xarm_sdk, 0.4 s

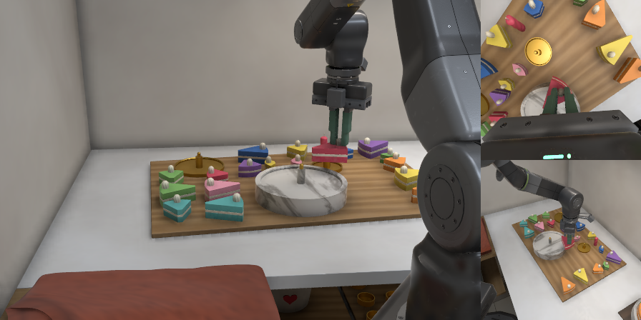R 438 -403 112, 0 0 -100, -99 -13 0, 13. Base. Camera -46 599 462, 56 -76 -34, -80 -59 0
arm.set_servo_cartesian([437.5, -402.8, 112.1, 179.7, -0.1, -82.7])
arm.set_gripper_position(99)
base.move(0.0, 0.0, 0.0)

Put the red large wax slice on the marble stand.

arm.set_servo_cartesian([427.7, -336.0, 130.9, 180.0, -0.1, -123.7])
arm.set_gripper_position(1)
base.move(-0.1, -0.1, 0.0)
